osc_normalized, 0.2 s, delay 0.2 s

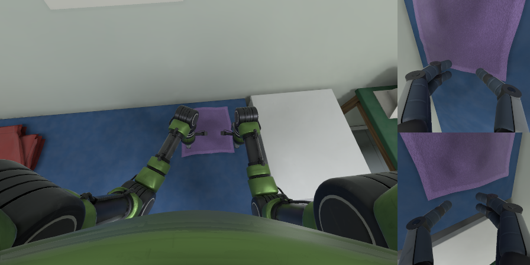R 465 -182 868, 39 0 -92, 92 0 39, 44, tips 0 -31 146, 12 30 146, -12 30 146. L 465 48 868, 39 0 -92, -92 1 -39, 45, tips 0 32 146, 12 -30 147, -12 -30 147. Base. Head 0 66. Camera 93 0 1741, 40 0 -91, 0 -100 0

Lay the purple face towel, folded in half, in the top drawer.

[-0.001, -0.001, -0.057, 0.000, 0.000, 0.000, 0.30, 0.000, 0.000, 0.000, 0.000, 0.000, 0.000, 0.000, 0.000, 0.000, -0.002, -0.001, -0.058, 0.000, 0.000, 0.000, 0.29, 0.000, 0.000, 0.000, 0.000, 0.000, 0.000, 0.000, 0.000, 0.000, 0.000, 0.000, 0.000, 0.000, 0.000]
